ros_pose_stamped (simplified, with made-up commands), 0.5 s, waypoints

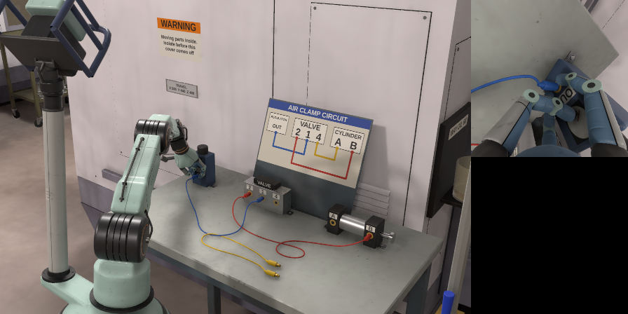R 648 377 51, 43 0 -91, 91 -1 43, 31, tips 0 29 102, 19 10 145, -19 10 145. Base. Camera -734 -939 958, 72 57 -40, 62 -78 -1
pose: {position: {x: 0.6476, y: 0.3770, z: 0.0510}, orientation: {x: 0.694, y: 0.686, z: 0.154, w: 0.154}}
gripper: {position: 0.0314}
thumb: {thumb_x: 0.0000, thumb_y: 0.0285, thumb_z: 0.1022}
index: {index_x: 0.0191, index_y: 0.0095, index_z: 0.1453}
middle: {middle_x: -0.0188, middle_y: 0.0098, middle_z: 0.1453}
base: {forward: 0.0000, left: 0.0000, turn_left: 0.000}

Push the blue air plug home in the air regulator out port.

pose: {position: {x: 0.6399, y: 0.3767, z: 0.0500}, orientation: {x: 0.692, y: 0.682, z: 0.168, w: 0.169}}
gripper: {position: 0.0304}
thumb: {thumb_x: 0.0000, thumb_y: 0.0284, thumb_z: 0.1023}
index: {index_x: 0.0175, index_y: 0.0108, index_z: 0.1471}
middle: {middle_x: -0.0187, middle_y: 0.0100, middle_z: 0.1459}
